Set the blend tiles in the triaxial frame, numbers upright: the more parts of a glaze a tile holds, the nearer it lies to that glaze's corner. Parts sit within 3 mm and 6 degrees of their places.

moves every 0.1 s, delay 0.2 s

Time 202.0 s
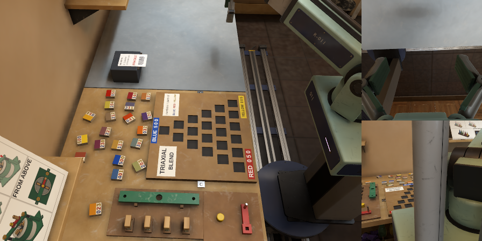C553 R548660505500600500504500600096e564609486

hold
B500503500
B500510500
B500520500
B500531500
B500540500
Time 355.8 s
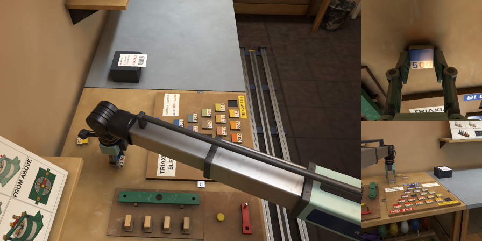C553 R447707363500600500517500598035e470649353

R500500500500500500491
hold
hold
R500489500
R501479501
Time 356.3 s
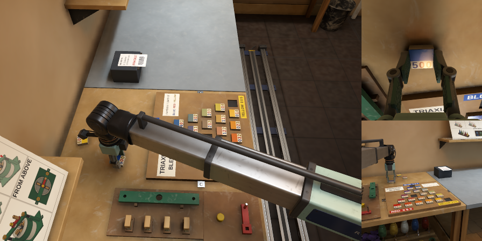C553 R447707363500600500517500598035e470649353

R504469503
R509469507500499500500
R519476516500498500500
R530485525499497500500
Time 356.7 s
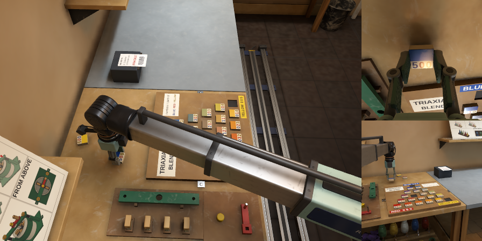C553 R448700364500600500517500598035e470644353

R540494533499496500500
R546498537500495500500
R548500539500495500500
R549502540501495500500
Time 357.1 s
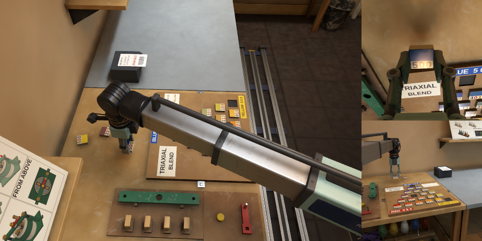C553 R458695372500600500514500599035e478638359

R548505540500495500500
R547507538500495500500
R541508533500495500500
R533507527
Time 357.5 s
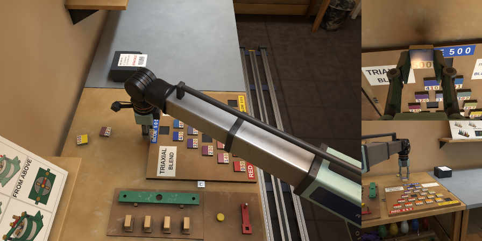C553 R474696385500600500508500600035e493639370

R521505517
R510502508501499499500
hold
hold
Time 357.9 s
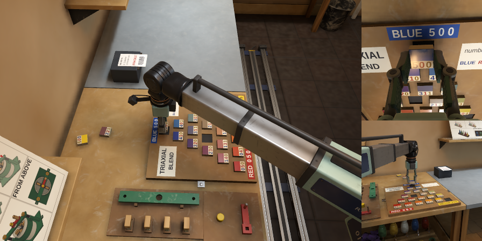C553 R484698394499600500504500600035e504641378

R500500500
hold
R500505500
R500513500
R500517500
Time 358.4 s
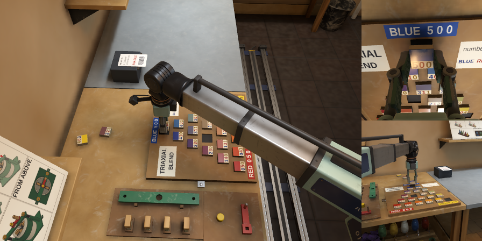C553 R485698394500600500504500600035e504641378

R500516501
R500511501
R500507500
R500504500500500500510
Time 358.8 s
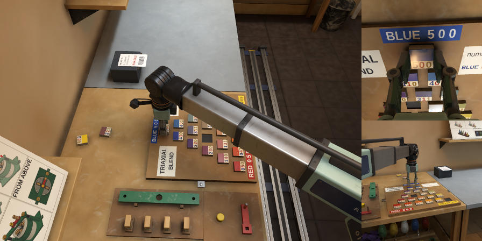C553 R485703394500600500504500600035e504645378

R500501500500500500507
hold
R500500500
hold
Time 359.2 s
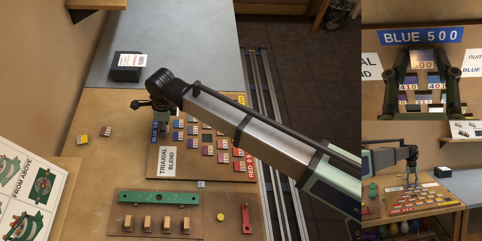C553 R485704394500600500504500600043e504646379

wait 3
R500492500
R499484500
R495478500
R488478500500500500504
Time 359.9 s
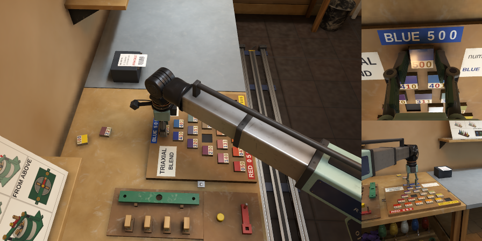C553 R485703394500600500504500600042e504646378

R472483499500501500500
R456488499499502500500
R442494499499503500500
R434498499500504500500
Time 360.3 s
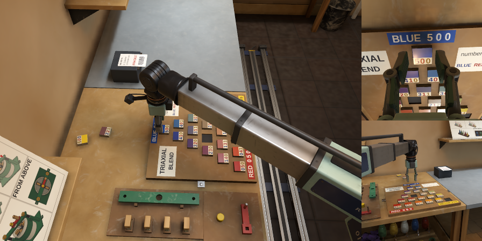C553 R480696394500600500504500600042e501640379

R430501499500504500500
R429503498500504501500
R429506499500504501500
R431508499
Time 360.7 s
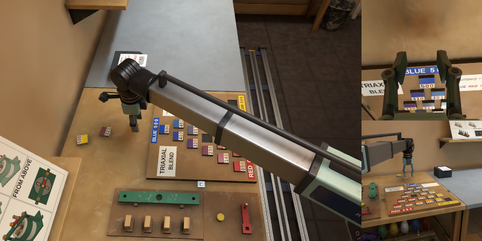C553 R458696394500600500509500600046e482639380

R440509499500503500500
R452508499
R470505499500502500500
hold
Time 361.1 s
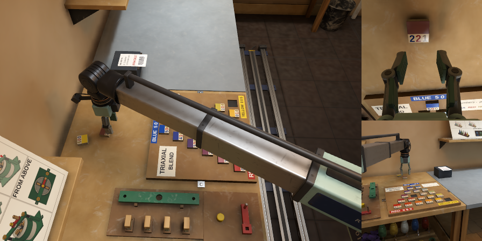C553 R436698393500600500512500599046e460641381

hold
hold
hold
R500511500
R500520500
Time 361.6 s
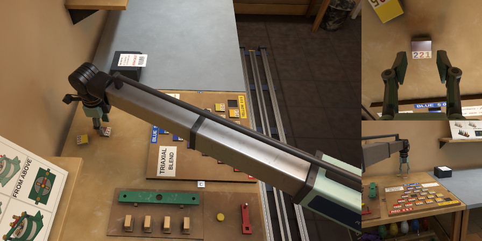C553 R431699393500600500514500599046e452642381

R500524500
R500519500
hold
hold
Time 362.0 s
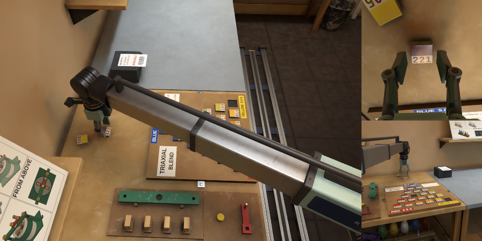C553 R431704393500600500513500599046e452646381

R500502500
R500501500500500500481
hold
hold
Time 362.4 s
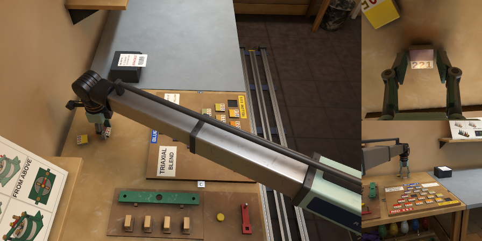C553 R431707393500600500513500599046e453649381

hold
hold
hold
R500489500500500500491
R501478500
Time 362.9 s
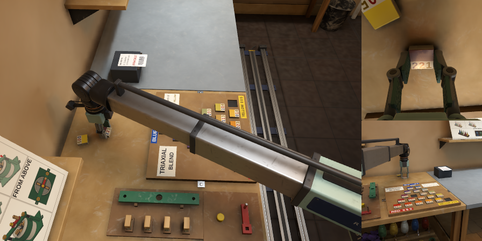C553 R431707393500600500513500599035e453649381

R505469499
R512468499
R528476498500499500500
R546485497500498500500
